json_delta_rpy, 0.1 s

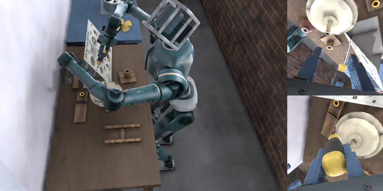R 418 -66 324, 37 33 -87, -66 -56 -49, 29. L 487 99 334, -30 -41 -86, 81 -58 -1, 46. Base. Camera 221 1126 1371, -3 -64 -76, -100 1 3

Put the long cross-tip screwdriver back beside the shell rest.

{"right": {"position": {"x": 5.9, "y": -1.5, "z": 2.4}, "rotation": {"roll": 1.4, "pitch": -1.6, "yaw": 2.6}, "grip": 0.00}, "left": {"position": {"x": 2.7, "y": -24.3, "z": 4.4}, "rotation": {"roll": -1.8, "pitch": 1.1, "yaw": -0.1}}}
